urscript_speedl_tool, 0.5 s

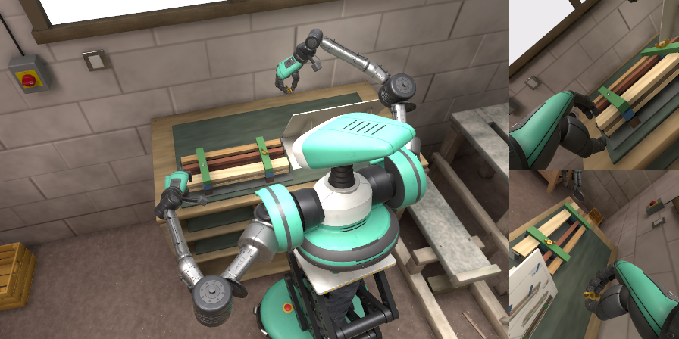R 97 849 1131, 10 98 19, -98 13 -15, 10, tips 15 33 125, 23 56 125, 6 58 125, -10 43 56, -22 42 51. L -278 1002 784, 0 91 41, 1 41 -91, 42, tips 15 -18 125, 24 -76 125, 6 -75 125, -10 -41 66, -22 -39 59. Base. Camera 1141, -3 76 65, 100 4 0

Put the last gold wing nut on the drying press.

speedl(in_tool([0.000, 0.000, 0.000, 0.00, 0.00, 0.00]), a=5) # right
rq_move(255) # right
set_thumb([0.000, 0.000, 0.000]) # right
set_index([0.000, 0.000, 0.000]) # right
set_middle([0.000, 0.000, 0.000]) # right
set_ring([0.000, 0.000, 0.000]) # right
set_little([0.000, 0.000, 0.000]) # right
speedl(in_tool([0.000, 0.000, 0.000, 0.00, 0.00, 0.00]), a=5) # left
rq_move(144) # left
set_thumb([0.000, 0.000, 0.000]) # left
set_index([0.000, 0.000, 0.000]) # left
set_middle([0.000, 0.000, 0.000]) # left
set_ring([0.000, 0.000, 0.000]) # left
set_little([0.000, 0.000, 0.000]) # left
set_base([-0.017, 0.246, -0.120])
